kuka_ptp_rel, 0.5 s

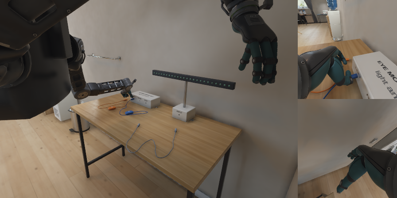R joints 127 5 -131 61 -66 103 -44, 620 -144 449, 8 6 -99, -13 -99 -7, 96, tips 15 -12 123, 21 106 124, 4 106 125, -13 107 122. L joints -17 36 37 80 -5 -69 117, 284 825 55, 39 34 -85, 67 -74 1, 13, tips 17 -27 107, 17 -67 108, 7 -43 73, -10 -40 65. Torso joints 402. Base. Camera 311 -525 523, 10 94 -34, 99 -10 0

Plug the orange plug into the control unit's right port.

R: PTP_REL {A1 -0.10, A2 -0.08, A3 -0.04, A4 -0.28, A5 -0.07, A6 -0.02, A7 -0.14}
L: PTP_REL {A1 -9.87, A2 0.28, A3 6.61, A4 -8.38, A5 9.52, A6 26.60, A7 -8.67}
L: GRIP(13.0)
L: SET_middle({middle_x 0.0, middle_y 0.8, middle_z 1.3})
